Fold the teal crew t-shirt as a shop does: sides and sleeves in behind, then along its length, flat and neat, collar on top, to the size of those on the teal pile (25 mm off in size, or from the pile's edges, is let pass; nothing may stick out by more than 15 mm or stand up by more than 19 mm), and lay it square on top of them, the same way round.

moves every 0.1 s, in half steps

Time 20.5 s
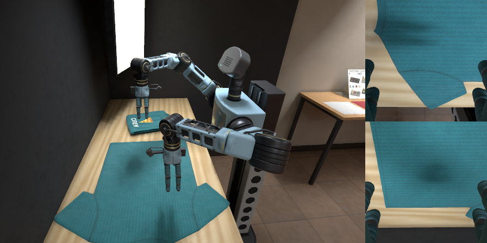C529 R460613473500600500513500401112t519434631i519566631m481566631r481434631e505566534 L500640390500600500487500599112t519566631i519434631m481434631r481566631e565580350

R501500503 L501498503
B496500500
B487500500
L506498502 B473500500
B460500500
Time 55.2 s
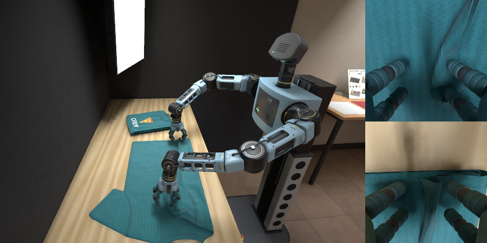C529 R503687521509600501599491513044t518470631i519530631m481530631r481470631e554600564 L492686399488599499598512513044t519530631i519470631m481470631r481530631e574615390

R475494497499500513500i500501500m500501500r500499500 L480492497498500512500m500499500r500501500
R475494497499500513500 L479492499499500513500
R475490497498500512500 L481490499498500512500
R484474498 L487476499499500508500
R494458500 L496460499e499480491
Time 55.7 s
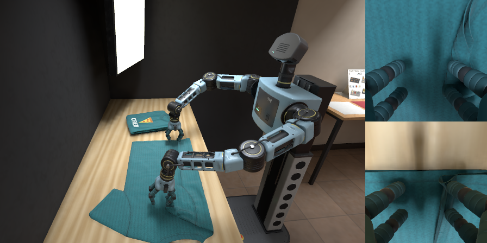C529 R497685521501600500599499513046t518469631i519531631m481531631r481469631e554600563 L487684398480598497597520512045t519531631i519469631m481469631r481531631e573615391

R502444501e500470504 L503448499e499474485
R504440500 L506444500
R511436500 L513440501501500496500
R516436502 L521438501501500492500
R521434501 L525434503502500490500
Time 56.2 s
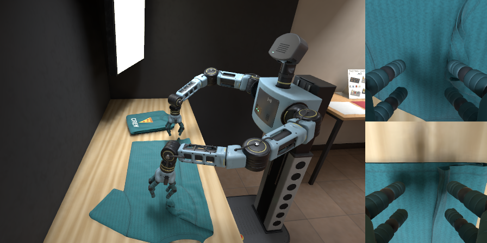C529 R498672521500600500599500513046t518469631i519531631m481531631r481469631e555593567 L488672398481598498597519512045t519531631i519469631m481469631r481531631e574609386

R522434504 L526432504502500490500
R525432503 L528432504502500488500
R525432503 L528432504501500487500
R523432502 L528434504501500487500
R523434502 L526432504501500487500
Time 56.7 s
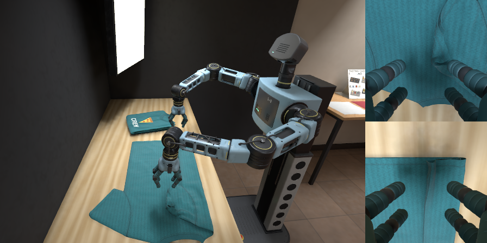C529 R503657521500600500599500513046t518469631i519531631m481531631r481469631e559586572 L494657399489599499599511512045t519531631i519469631m481469631r481531631e575603383

R522434504 L526432504502500488500
R523434502 L526432504502500488500
R523434502 L529434502502500488500e495466502
R523436502 L527438502502500490500
R516456502 L521456501501500492500
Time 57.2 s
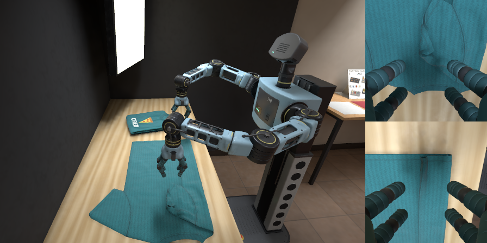C529 R508643522500600500599500513046t518469631i519531631m481531631r481469631e562581576 L499643400498600500599502512045t519531631i519469631m481469631r481531631e575597382

R510478502
hold
hold
hold
hold
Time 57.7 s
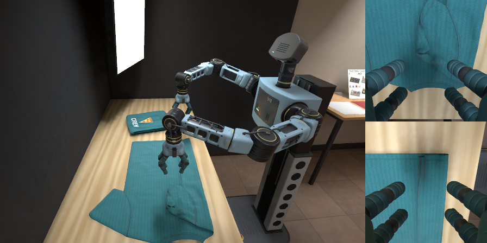C529 R509640522501600500599499513046t518469631i519531631m481531631r481469631e563580576 L500640400500600500599500512045t519531631i519469631m481469631r481531631e575596382

hold
hold
R503498499
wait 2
B502500500
B507500500
B514500500
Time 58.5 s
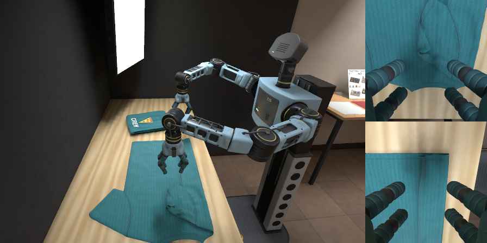C529 R507640522500600500599500513046t518469631i519531631m481531631r481469631e562580576 L499640400500600500599500513045t519531631i519469631m481469631r481531631e574596382

R498502499 B522500500
B529500500
B536500500
B541500500
B546500500
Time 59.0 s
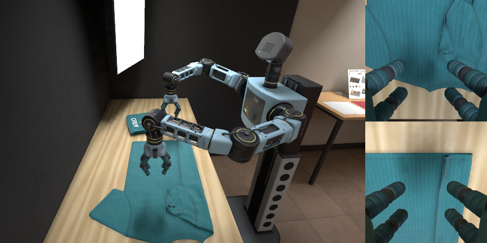C529 R489640519501600500599499513046t518469631i519531631m481531631r481469631e545580574 L481640397500600500599500513045t519531631i519469631m481469631r481531631e557596380

B549500500
B552500500
B554500501
B554500501
B553500500
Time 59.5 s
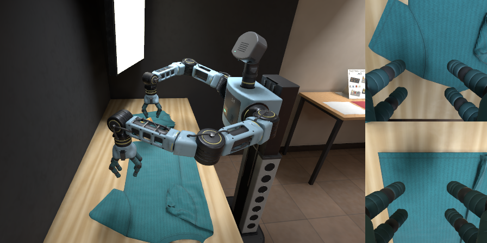C529 R461640515501600500599499513046t518469631i519531631m481531631r481469631e518580570 L453640394500600500599500513045t519531631i519469631m481469631r481531631e530596376

B551500500
B549500500
B545500500
B540500500
B533500500
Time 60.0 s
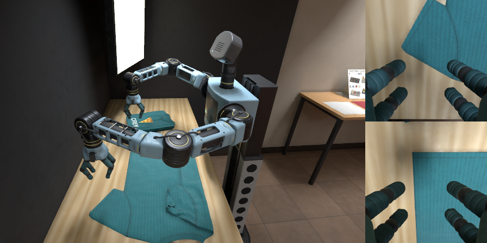C529 R437641512501600500599499513046t518469631i519531631m481531631r481469631e493580567 L429640390500600500599500513045t519531631i519469631m481469631r481531631e506596373

B527500500
L508496501 B520500500
B513500500
hold
hold
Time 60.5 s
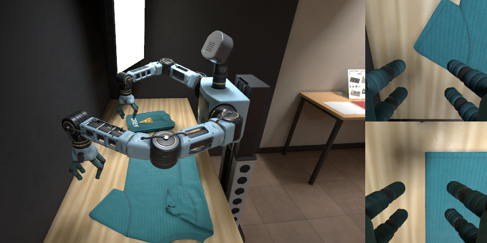C529 R429640511501600500599499513046t518469631i519531631m481531631r481469631e484580566 L422640389500600500599500513045t519531631i519469631m481469631r481531631e496596371

hold
hold
hold
hold
hold
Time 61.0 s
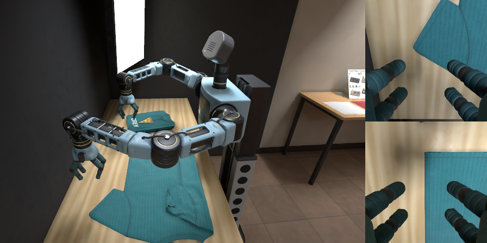C529 R430640511501600500599499513046t518469631i519531631m481531631r481469631e484580566 L422640390500600500599500513045t519531631i519469631m481469631r481531631e496596372

hold
hold
R504512500 L502512501
R504528500t500501500i500499500m500498500r500502500 L502528501t500499500i500502500m500502500r500499500
R506544500m500499500r500501500 L500544500i500501500m500501500
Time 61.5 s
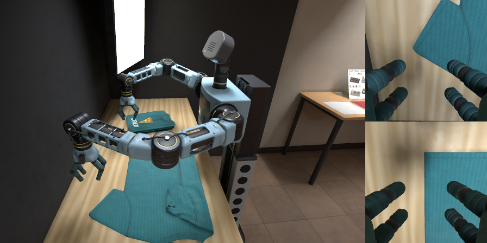C529 R430643511501600500599499513045t518469631i519531631m481530631r481470631e484581566 L422643390500600500599500513045t519531631i519470631m481470631r481531631e496597372

R508550501 L500552500
R510558502t500505499i500493499m500494499r500506499 L500558500t500496499i500506499m500506499r500493499
R512562502t500501500i500499500m500499500r500501500 L502562501t500499500i500501500m500501500r500499500
R512568502t500504499i500494499m500494499r500506499 L501568503t500496499i500506499m500506499r500494499
R510570502t500501500i500499500m500499500r500501500 L501572503t500501500i500500501m500500501r500500501
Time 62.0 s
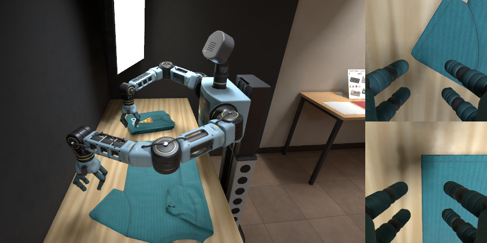C529 R432657512501600500599499513037t518473631i519526630m481526631r481474631e483586566 L421657390500600500599500513037t519528631i519474631m481474631r481526631e496602372

R510574502t500504499i500494499m500494499r500506499 L499574502t500497499i500505499m500505499r500495499
R512576502t500500501i500500501m500500501r500500501 L500574500t500501500i500499500m500499500r500501500
R513574501t500503499i500495499m500495499r500505499 L500574500t500497500i500505499m500505499r500495499
R511572500t500500501i500501501m500500501r500499501e491524490 L500572500t500498501i500500501m500500501r500500501
R511570500m500501500e490524488 L499570502t500497500i500505499m500505499r500495499
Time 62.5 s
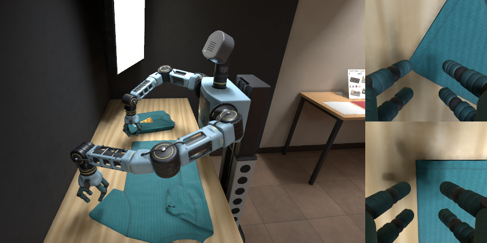C529 R434674512501600500599499513032t518475631i519523631m481523631r481477631e482592566 L421674390500600500599500513032t519525631i519476631m481476631r481524631e496609375

R510568502t500499500i500501500m500500501r500500501e490524488 L500568500t500499501i500499501m500499501r500501501
R510564502t500501500i500501500m500501500r500499500e491522490 L500564500
R510556502i500499500m500499500r500502500 L502558501i500499500m500499500r500501500
R510550502501500503500m500501500r500501500 L502550501t500499500i500499500
R508540501t500501500m500500501r500501500 L502540501
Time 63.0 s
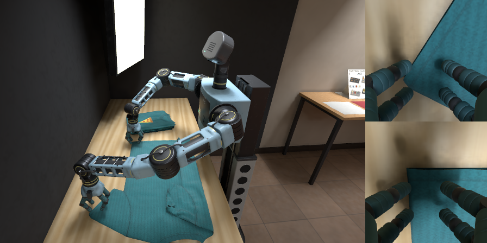C529 R435687512500600500599500513032t518476631i519524631m481524631r481477631e481596564 L420687390500600500599500513032t519524631i519476631m481477631r481523631e495615380

R504526500m500500501r500499500 L502524501
R504512501m500499500r500499500 Lm500500501r500500501
Rm500500499
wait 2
L503500499
R503500499 L503502499
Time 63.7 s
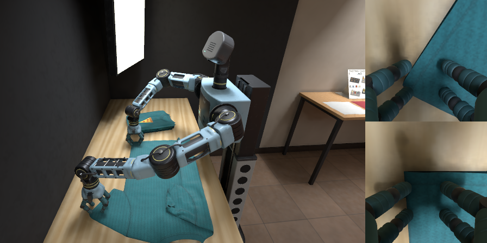C529 R436690512500600500599500513031t518476631i519523631m481524631r481476631e480598563 L420689390500600500599500513031t519524631i519476631m481477631r481523631e495617381

R503502499 L504504501
R503504499 L504504501
R502506501 L504504501
R502506501 L503506499
R502506501 L503506499
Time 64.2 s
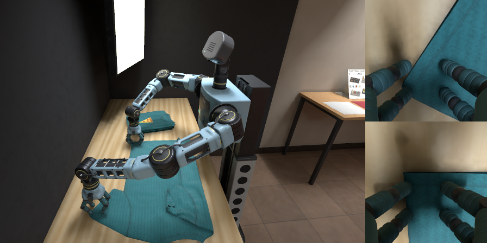C529 R436691512500600500599500513031t518476631i519523631m481524631r481476631e480598563 L420691390500600500599500513031t519524631i519476631m481477631r481523631e495617382

R503504499 L503506499
R503504499 L504504501
R503506499 L504506501
R502506501
R502506501i500501500 Lm500499499
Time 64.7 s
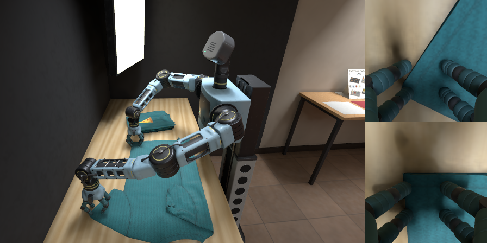C529 R436692512500600500599500513030t518476631i519523631m481523630r481476631e480599562 L420692390500600500599500513031t519524631i519476631m481477631r481523631e494617383

Rr500501500 L504504500500498500500t500499499i500501500m500502499r500498499
R503506499t500505499i500494499m500494499r500507498 Lt500496499i500506499m500507498r500493498
R504506500t500510497i500486496m500487496r500515495 L506504500t500492498i500512497m500513497r500487497
R506504500t500516494i500476491m500476491r500525490 L506504500t500486496i500520493m500521493r500479493
Rt500519492i500471486m500471487r500529486 L506504500t500481493i500528487m500528487r500472487
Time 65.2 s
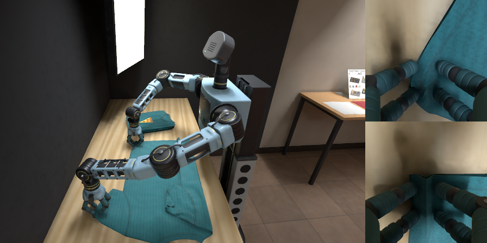C529 R436692512500600500599500513010t518485628i519512627m481513627r481488627e480599562 L421692390500600500599500513013t519516629i519486628m481487628r481513629e495618382

R506502500t500514495i500479491m500479491r500520491 L506504500t500485494i500521490m500522490r500478489
R506500500t500509498i500488495m500486495r500513495 L508502501t500492498i500509497m500514495r500486494
R508500501t500508498i500489496m500488495r500512495 L511502500t500495500i500505499m500510497r500490497
R506502500i500488495m500488495r500513495
R506504500i500489495m500488495 L509506499
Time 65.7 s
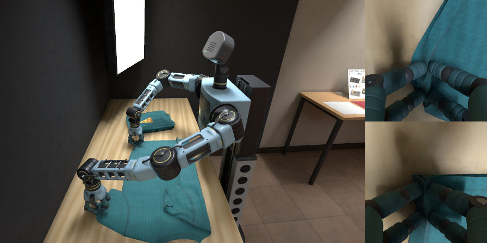C529 R437692512500600500599500513001t518489628i519507627m481508627r481492627e480599563 L421692390500600500599500514000t519509628i519493627m481492628r481508628e496618381

R506504500t500510497i500486494m500486494r500515494 L508506501t500495498i500507498
R508504501t500512496i500484492m500483492r500517492 L508506501m500510496
R508506501t500515493i500480489m500479488r500521488 L509506499t500493498i500510497m500513495r500487495
R508506501t500517492i500477486m500476486r500524486 L509506499t500489495i500517492m500520490r500481490
R508504501t500518491i500476485m500475485r500525485 L511506500t500485493i500521488m500524486r500476486
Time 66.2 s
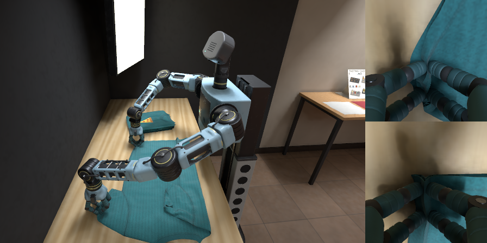C529 R438692512499600500599501513001t518490629i519507628m481508628r481492628e481599564 L422692390499600500599501513000t519509629i519493628m481492628r481508629e496618380

R508504501i500475484m500474484r500526484 Lt500483491i500524485m500527483r500473483
L509504499i500525485m500528483
R508506501i500474484 L509504499t500482490i500525484m500528482r500472482
R508504501r500526483 L508504501
L508506501
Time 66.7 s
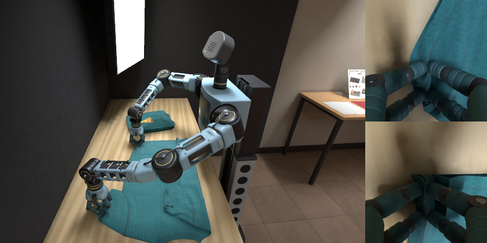C529 R439692513499600500599501513001t518490629i519507628m481508628r481492628e481599564 L423692391500600500599500513000t519509629i519493628m481492628r481508629e497618378

Rt500519490 L506504500
hold
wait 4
R504502501 L504494500
R504500501 L506484500
R504498501 L509472499
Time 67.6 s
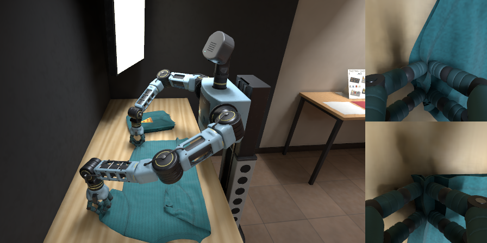C529 R439692513499600500599500513001t518490629i519507628m481508628r481492628e481599564 L424691391500600500599500514000t519509629i519493628m481492628r481508629e498618377

R504494501498500499500 L510464502500502500500
R504492501 L513458501
R504490501 L515456501
R504488500 L519452501
R504488500501500498500 L522450504
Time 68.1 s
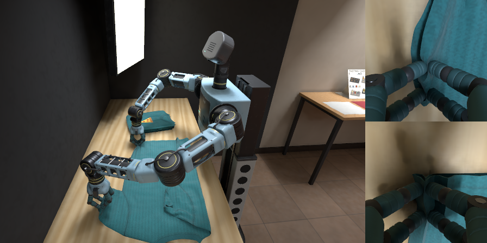C529 R440691513500600500599500513001t518490629i519507628m481508628r481492628e482598565 L426683391500600500599500513000t519509629i519493628m481492628r481508629e500615371

R506488500 L525450503
R506488502 L529450502
R506488500 L531452503
R506486500 L533452504e514478475
R508488501 L533454504m500529482
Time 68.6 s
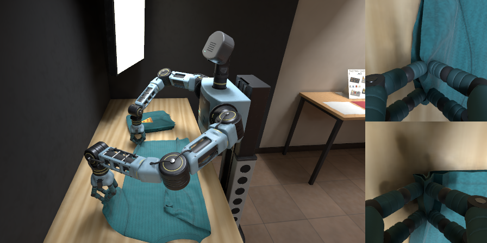C529 R441688513501600500599499513001t518490629i519507628m481508628r481492628e482597566 L432672392499600500599501513000t519509629i519493628m481492628r481508629e504612364

R508488501 L535456505
R508490501 L539460504
R508490501 L539462504r500471481
R510492502 L541464505i500526484
R510492502 L539468504
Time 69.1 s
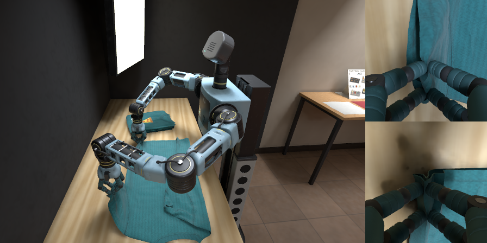C529 R442686513501600500599499513001t518490629i519507628m481508628r481492628e483596568 L440663393499600500599501513000t519509629i519493628m481493629r481508629e509608359

R510492502 L538472506
R508492501 L536476505
R508494501 L533480504
R508496501 L529482502
L520488503
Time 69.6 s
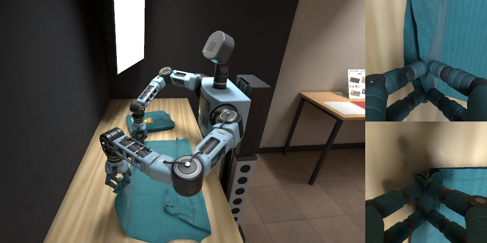C529 R444685513501600500599499513001t518490629i519507628m481508628r481492628e484595569 L447658393499600500599500513000t519509629i519494628m481493629r481508629e514607355

hold
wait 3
L503500499
hold
L501500498
hold
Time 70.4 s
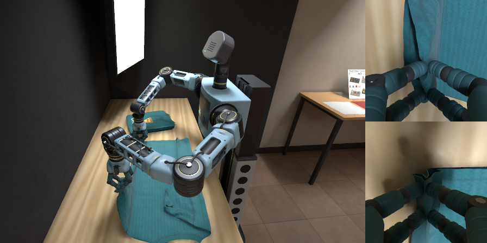C529 R444685513501600500599499513001t518490629i519507628m481508628r481492628e484595569 L448657394500600500599500513000t519509629i519494628m481493629r481508629e514607354

hold
hold
B499500500
B490500500
B475500500
B461500500
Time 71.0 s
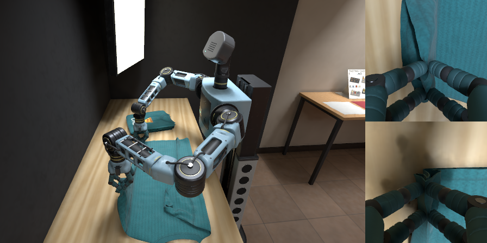C529 R447685514502600500599498513001t518490629i519507628m481508628r481492628e489595570 L451658394501600500599499513000t519509629i519494628m481493629r481508629e519607355

B453500500
R508494501499500502500 B453500500
B462500500
B478500500
hold
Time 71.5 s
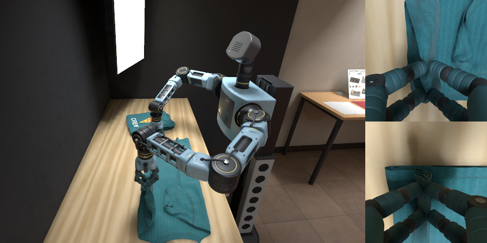C529 R470684517500600500599500513001t518490629i519507628m481508628r481492628e509595572 L475657397499600500599501513000t519509629i519494628m481493629r481508629e539607358

hold
hold
hold
hold
hold
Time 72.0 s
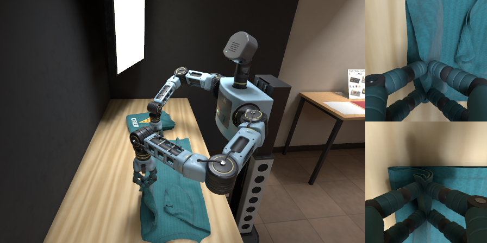C529 R468684517501600500599500513001t518490629i519507628m481508628r481492628e509595572 L473657397500600500599500513000t519509629i519494628m481493629r481508629e539607357

L502500501
hold
hold
hold
hold
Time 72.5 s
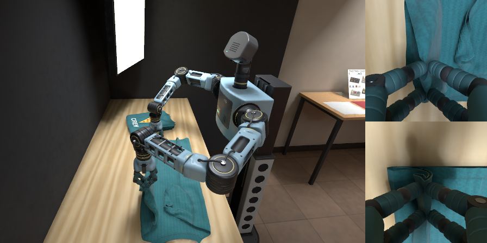C529 R468685517501600500599499513001t518490629i519507628m481508628r481492628e509595572 L473658397500600500599500513000t519509629i519494628m481493629r481508629e539607358

hold
hold
hold
L512500502
R504500500 L522502504
L533504504
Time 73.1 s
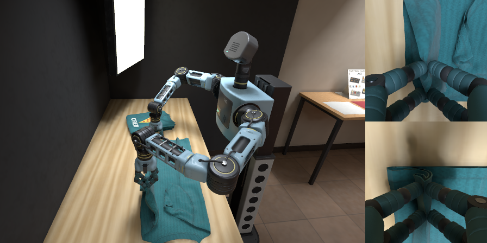C529 R469685517501600500599499513001t518490629i519507628m481508628r481492628e509595572 L474658397500600500599500513000t519509629i519494628m481493629r481508629e540607357

R506502500 L536504505
L541506505
R506502502 L543508506
R506502502 L545512506
R506502502 L547512507
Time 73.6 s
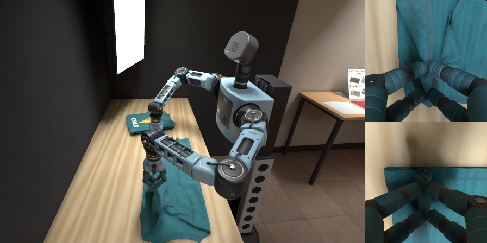C529 R469685517501600500599499513001t518490629i519507628m481508628r481492628e509596572 L483660398499600500599501513000t519509629i519494628m481493629r481508629e545607354

R506502500 L548514508
R506502500 L551516507
R506504500 L551518507
R506504500 L553522507501498498500
R506502500 L551524507
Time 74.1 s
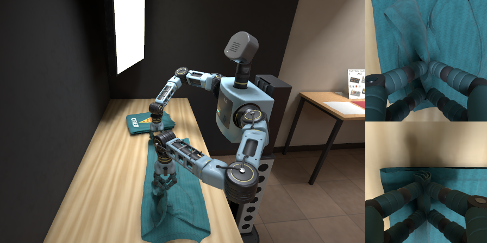C529 R470686517501600500599499513001t518490629i519507628m481508628r481492628e509596573 L493663400500600500599500513000t519509629i519494628m481492629r481508629e552608350

R506502500 L551528507
R506502502 L549532506500500500500
R506502502 L549534506
R506502500 L547536507
R508504501 L547536507
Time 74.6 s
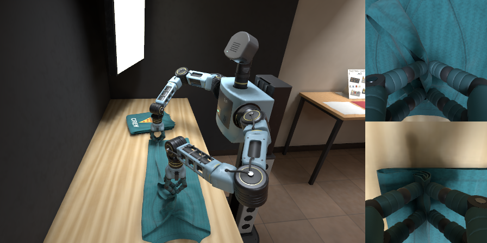C529 R471687517501600500599499513001t518490629i519507628m481508628r481492628e510596573 L504671401500600500599500513000t519509629i519494628m481492629r481508629e559608348

L545536506
R506502502 L543534506
R506502502 L541534505
R506502500 L536534505
R506502500 L533534504
